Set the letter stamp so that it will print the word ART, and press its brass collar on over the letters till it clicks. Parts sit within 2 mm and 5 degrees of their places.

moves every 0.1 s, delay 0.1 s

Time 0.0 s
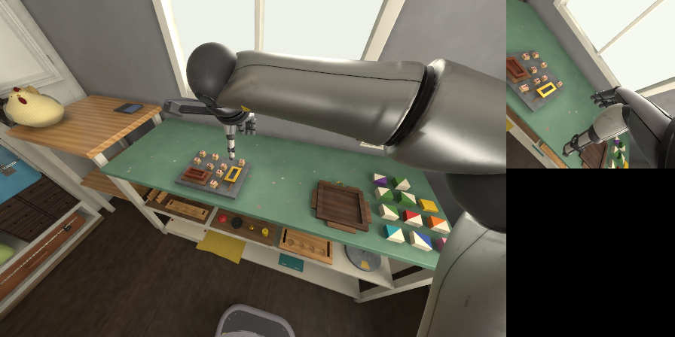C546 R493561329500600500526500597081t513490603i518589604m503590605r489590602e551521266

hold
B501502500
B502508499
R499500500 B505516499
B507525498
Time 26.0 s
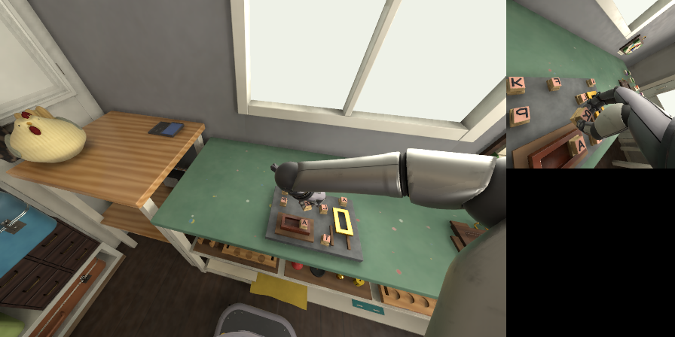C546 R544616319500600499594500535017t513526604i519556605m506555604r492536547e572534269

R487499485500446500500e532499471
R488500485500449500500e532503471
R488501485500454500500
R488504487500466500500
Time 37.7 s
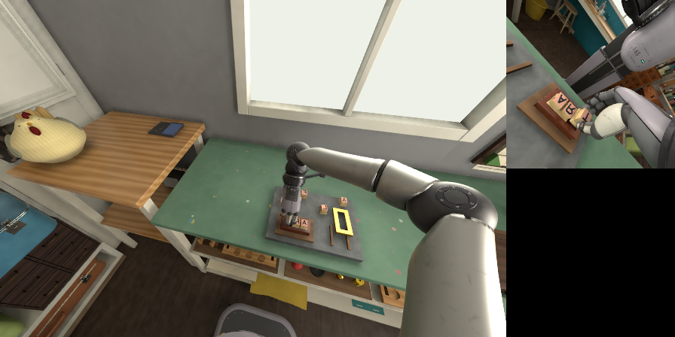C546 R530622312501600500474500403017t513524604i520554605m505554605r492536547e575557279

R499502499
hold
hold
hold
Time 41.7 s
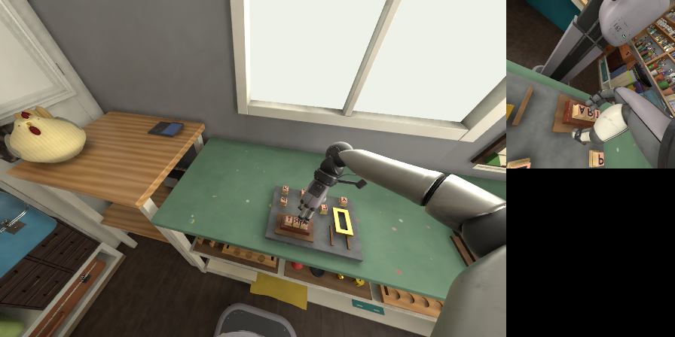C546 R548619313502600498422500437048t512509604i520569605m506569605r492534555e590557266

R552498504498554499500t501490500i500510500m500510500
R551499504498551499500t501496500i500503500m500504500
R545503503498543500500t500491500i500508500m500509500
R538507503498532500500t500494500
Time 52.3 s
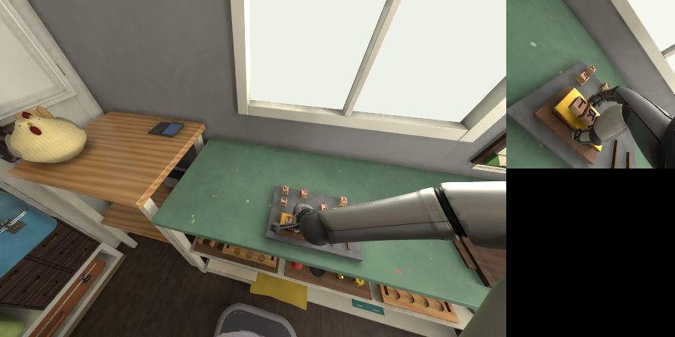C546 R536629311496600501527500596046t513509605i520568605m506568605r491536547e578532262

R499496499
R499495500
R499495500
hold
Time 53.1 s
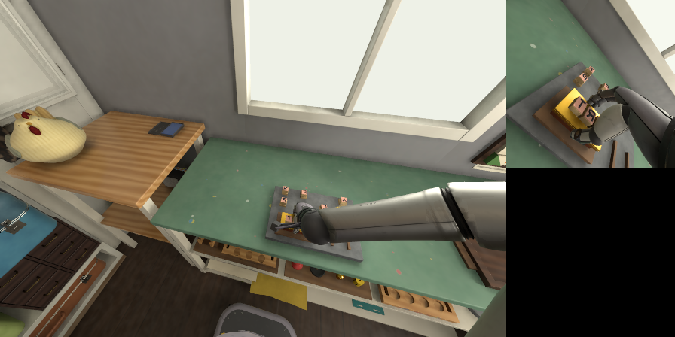C546 R536628311495600500527501596046t513509605i520568605m506568605r491536547e578531260

hold
R499500499t503523496m498488498
R499501499
R499502499
R499503499t502517498i499492499m500490498
Rt500506500i500497500m500497500
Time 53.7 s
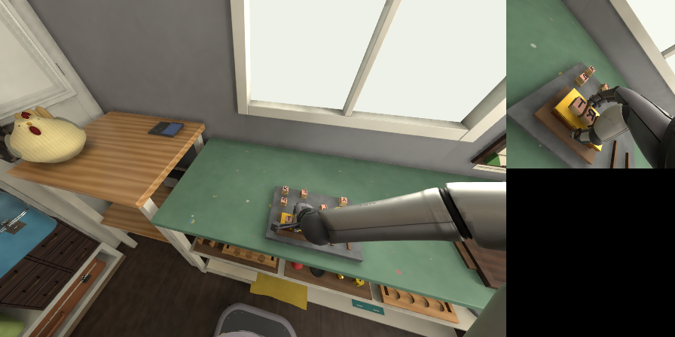C546 R536629311495600501527501596046t513509605i520568605m505568605r491536547e578531260

Rt500499500i500501500m500501500
Rt500498500i500502500m500502500
Rt500497500i500503500m500503500
Rt500496500i500504500m500504500
Rm500504500r500499504
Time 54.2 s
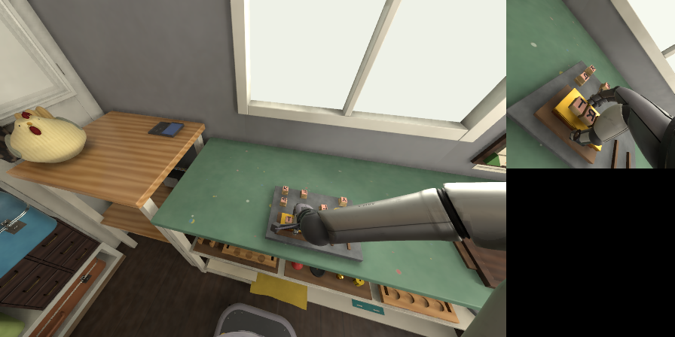C546 R536629311495600500527501596052t513507605i520571605m505571605r491536547e578532261

Rt500498500m500502500
Ri500501500m500501500r501499504
R499497500i500501500r501499505
R499493500t500498500i500503500m500502500
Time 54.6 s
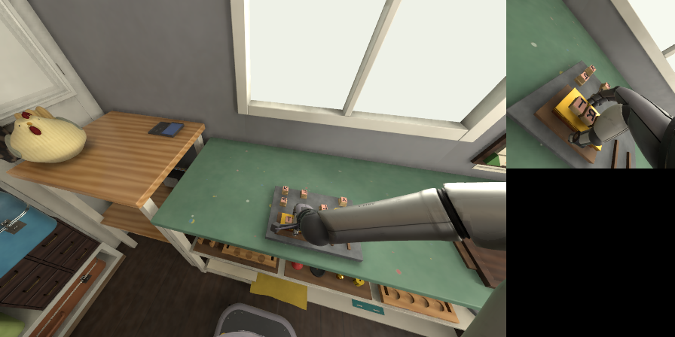C546 R536629310495600500527501596058t513504605i520574605m505574605r491535551e578532261

R499486500i500502500r500500503
R500479500t500497500i500504500m500504500
R503472498r500500501
R508467494500500499500t500496500i500504500m500505500
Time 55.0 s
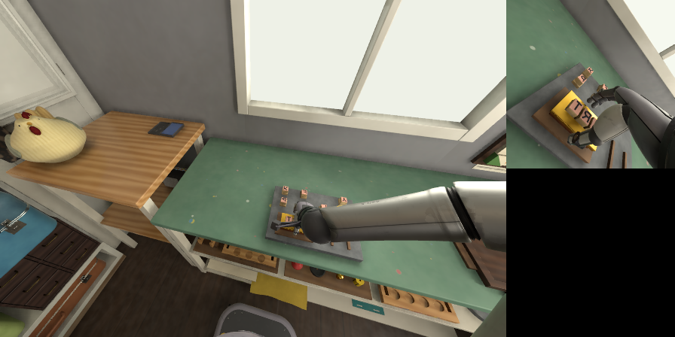C546 R536625311495600500527501596062t513502605i520577605m505576605r492534555e578529258

R517464489500500498500t500494500i500505500m500506500
R525464485500500497500t500496500m500504500
R530466482500500497500t500493499i500505500m500507500e524497445
R530469481500501497500t500496499i500504500m500504500e533511447
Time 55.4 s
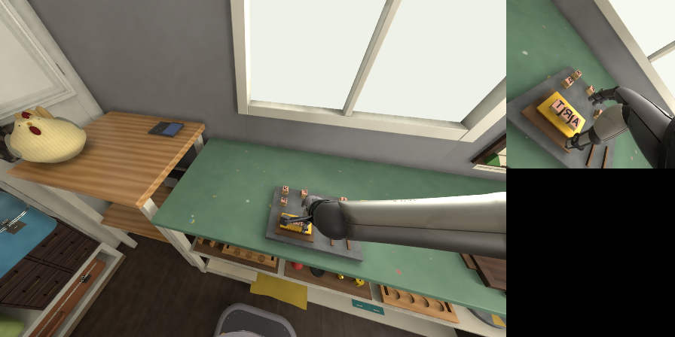C546 R541614308497600501527500596074t513496605i520583605m505583605r492534555e581523245

R524476485t500495499i500505499m500506500e532518458
R517484489499500498500e524517472
R509491494e515513485
R504495497e510510493
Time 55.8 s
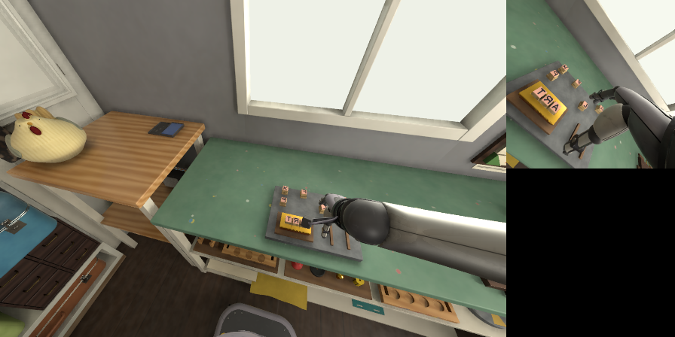C546 R550605302499600501528499596081t513490603i520588605m505589606r492534555e590527230

Re506507498
hold
hold
hold
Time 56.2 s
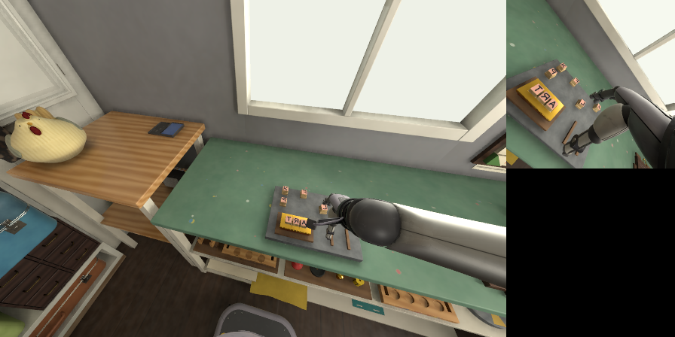C546 R551604301500600500527500596081t513490603i520589604m505590606r492534555e593530228

hold
hold
hold
R499500501
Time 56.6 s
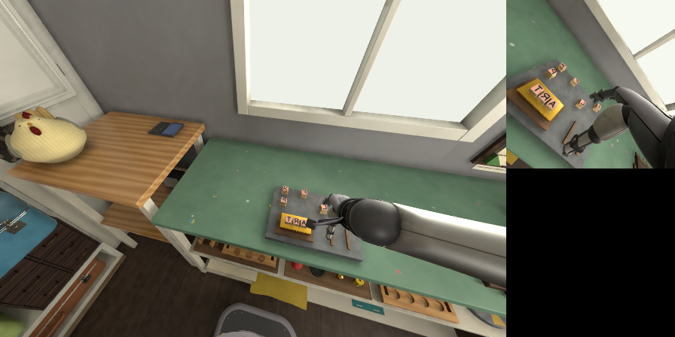C546 R552604301500600500527500596081t513490603i520589604m505590606r492534555e593530228

hold
hold
hold
hold
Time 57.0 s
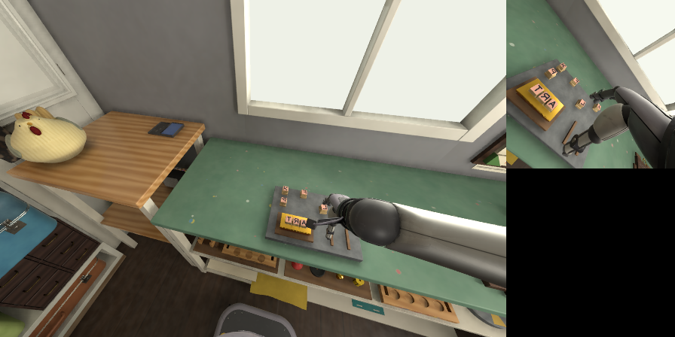C546 R552604301500600500527500596081t513490603i520589604m505590606r492534555e593530228

done
